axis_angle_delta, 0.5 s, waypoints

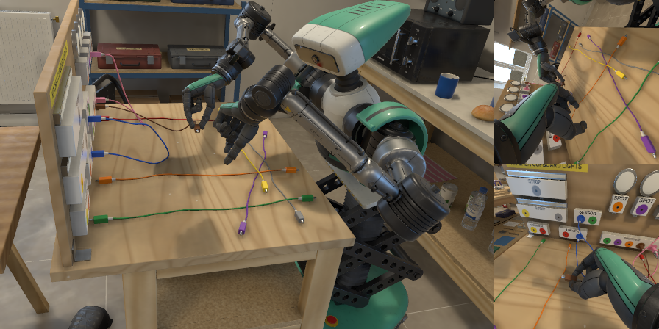R 548 43 112, 12 55 -83, 99 -10 7, 1, tips 14 36 124, 16 58 125, 7 45 63, -10 42 56, -22 42 51. L 514 242 136, 37 -6 -93, 17 98 1, 18, tips 16 -24 125, 15 -70 125, 6 -43 74, -10 -40 66, -21 -39 60. Base. Camera 715 1016 569, -26 -83 -50, -96 25 9

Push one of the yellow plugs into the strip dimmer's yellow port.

right position: 0.1 -11.4 6.0; rotation: -0.07 -0.17 -0.98 21.9; gripper: 0.0; thumb: 0.2 1.8 -0.7; index: 0.3 -1.7 -0.7; ring: 0.0 0.0 0.0; little: 0.1 -0.1 0.0
left position: -3.7 -2.1 -4.0; rotation: 0.24 0.56 -0.79 32.3; gripper: 1.9; thumb: 0.0 0.1 -0.1; index: 0.0 -0.1 0.0; middle: 0.0 0.1 -0.1; ring: 0.0 0.0 0.0; little: 0.0 0.0 0.0
base: 0.0 0.0 0.0
